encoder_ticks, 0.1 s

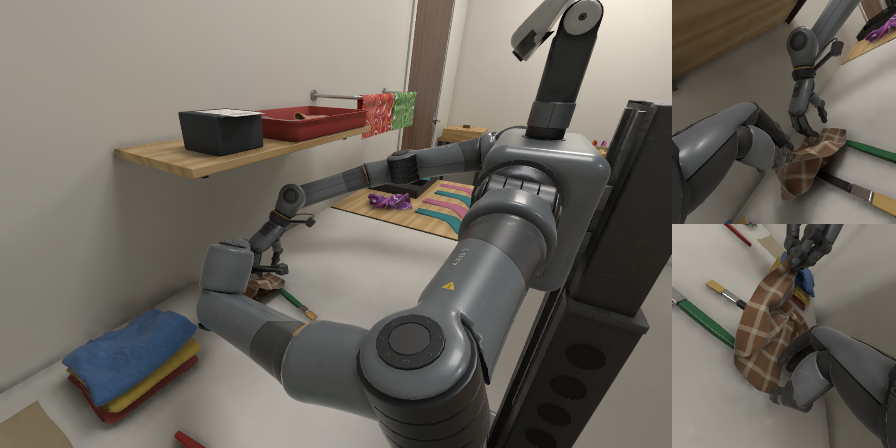R joints 76 10 -82 36 -66 42 127, 633 161 816, 9 -1 -100, 24 97 1, 36, tips 16 21 123, 26 73 125, 6 73 125, -15 71 121. L joints 3 81 -21 98 -42 29 110, 559 305 909, 31 -26 -91, -69 60 -41, 0, tips 16 -42 123, 24 -52 125, 6 -48 124, -13 -48 121. Torso joints 605. Base. Camera 85 688 1317, 46 -77 -43, -85 -52 2
2915,2165,1116,2454,1298,2528,3490,36,16,21,123,26,73,125,6,73,125,-15,71,121,2085,2974,1805,3164,1566,2373,3296,0,16,-42,123,24,-52,125,6,-48,124,-13,-48,121,605,0,0,2048

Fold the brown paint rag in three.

2916,2189,1110,2487,1291,2526,3527,37,17,20,124,26,73,125,6,73,125,-15,73,121,2085,2974,1805,3165,1566,2372,3296,0,23,-81,100,22,-29,112,6,-37,118,-13,-48,121,605,0,0,2048
